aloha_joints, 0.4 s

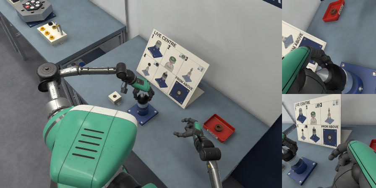R joints 53 60 -47 123 -95 41 -126, 458 -33 200, -21 79 -57, 97 25 -1, 43, tips 15 7 124, 15 86 125, 6 44 74, -10 40 66, -21 39 59. L joints 115 79 -109 117 96 -49 -8, 479 242 137, 1 1 -100, -72 70 0, 49, tips 17 -13 124, 24 -78 125, 7 -78 125, -10 -43 56, -22 -42 51. Torso joints 225. Base. Camera -60 -335 1170, 42 46 -78, 74 -68 0
[2.008, 1.371, -1.911, 2.044, 1.668, -0.853, -0.140, 0.52, 0.017, -0.013, 0.124, 0.024, -0.078, 0.125, 0.007, -0.078, 0.125, -0.010, -0.043, 0.056, -0.022, -0.042, 0.051, 0.929, 1.043, -0.829, 2.145, -1.657, 0.710, -2.195, 0.45, 0.015, 0.007, 0.124, 0.015, 0.086, 0.125, 0.006, 0.044, 0.074, -0.010, 0.040, 0.066, -0.021, 0.039, 0.059, 0.225, 0.000, 0.000, 0.000]

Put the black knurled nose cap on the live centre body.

[1.925, 1.151, -1.850, 1.667, 2.249, -1.216, -1.246, 0.36, 0.019, -0.052, 0.113, 0.022, -0.058, 0.121, 0.006, -0.059, 0.120, -0.010, -0.042, 0.056, -0.021, -0.041, 0.051, 0.934, 1.042, -0.828, 2.147, -1.659, 0.714, -2.189, 0.45, 0.015, 0.007, 0.124, 0.015, 0.086, 0.125, 0.006, 0.044, 0.074, -0.010, 0.041, 0.065, -0.021, 0.039, 0.059, 0.224, 0.000, 0.000, 0.000]
